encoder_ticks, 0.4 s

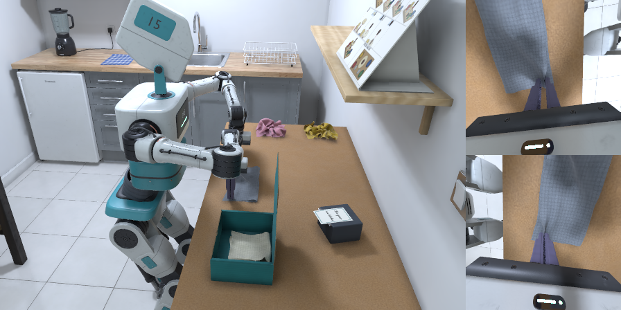R joints 91 20 -102 117 85 -80 7, 330 -35 820, 0 0 -100, 100 0 0, 2. L joints 90 57 -103 132 82 -80 -15, 330 209 820, 0 0 -100, -100 -1 0, 12. Torso joints 310. Base. Camera 458 -1298 1673, -8 88 -47, 100 10 0
3080,2279,892,3382,3018,1142,2132,2,3073,2697,880,3545,2977,1133,1883,12,310,0,0,2048

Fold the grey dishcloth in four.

3078,2276,891,3405,3011,1141,2159,24,3070,2707,879,3572,2970,1130,1901,24,310,0,0,2048
